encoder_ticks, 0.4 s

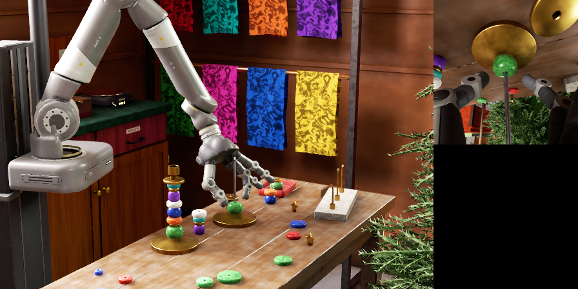R joints -26 22 2 130 -77 34 31, 533 112 75, 42 -27 -86, 64 77 7, 53, tips 0 -39 176, 30 120 161, 0 37 178, -30 120 161. Torso joints 733. Camera 934 -1740 669, -23 95 -23, 97 24 0
1755,2299,2074,3527,1176,2433,2403,53,0,-39,176,30,120,161,0,37,178,-30,120,161,733

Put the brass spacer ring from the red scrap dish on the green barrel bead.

1807,2160,2128,3495,1366,2546,2111,54,0,-39,176,30,124,157,0,38,178,-30,124,157,733
